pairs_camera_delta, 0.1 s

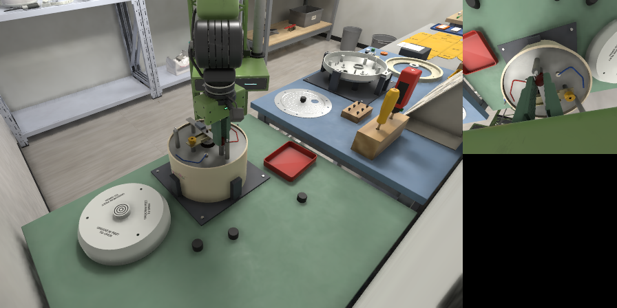R -25 -28 687, 0 75 66, -75 43 -50, 15. Base. Camera 585, 0 -75 -66

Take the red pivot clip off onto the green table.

position x=+0 y=-2 z=-2 grip=-15 | base forward=+0 left=+0 turn_left=+0.0
